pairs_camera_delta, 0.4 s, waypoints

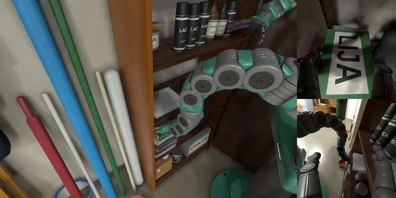R 435 -293 689, -75 61 -26, -65 -60 46, 126, tips 0 -75 146, 12 74 147, -12 74 147. L 69 178 1008, -38 13 91, 82 -41 40, 126, tips 0 75 146, 12 -67 147, -12 -71 148. Camera 950, -4 -79 -61

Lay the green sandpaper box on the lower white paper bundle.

R: position x=+0 y=+0 z=+0 | L: position x=+6 y=+3 z=-9 rotation rx=-0.1 ry=-0.1 rz=+0.1 grip=-14 thumb thumb_x=+0 thumb_y=-2 thumb_z=+2 index index_x=+0 index_y=+0 index_z=+0 middle middle_x=+0 middle_y=+6 middle_z=+2
